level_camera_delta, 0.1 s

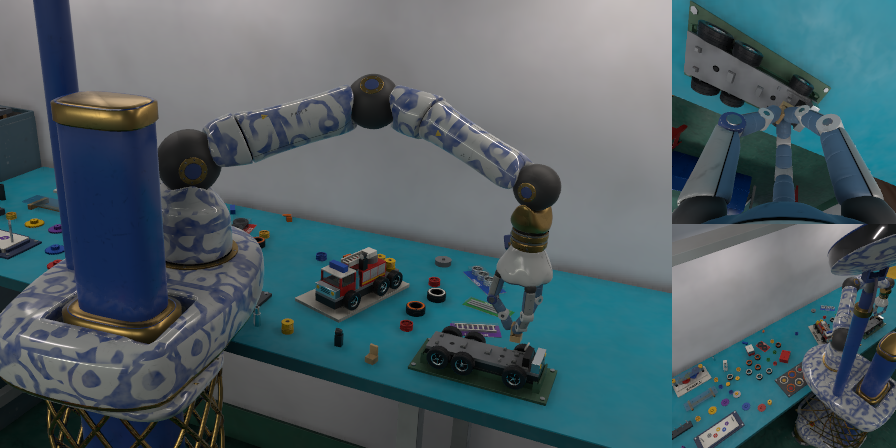R 326 654 1135, -1 100 1, 90 1 -43, 2, tips 0 -12 146, 7 4 145, -7 3 145. Base. Camera 757, 1 39 92, 100 -2 0

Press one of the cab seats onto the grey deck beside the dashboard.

R500510500500500499498t500515491i495489495m505489495 B500500500
